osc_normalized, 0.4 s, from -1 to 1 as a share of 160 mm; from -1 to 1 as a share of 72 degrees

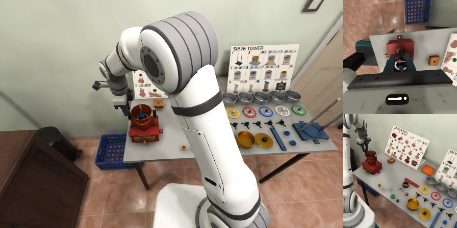R 442 397 189, -1 0 -100, 99 14 -1, 26. Base. Camera 0 157 731, 63 5 -78, 8 -100 0

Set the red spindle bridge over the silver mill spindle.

[0.068, -0.199, 0.384, 0.001, -0.002, 0.000, 0.24, 0.000, 0.000, 0.000]
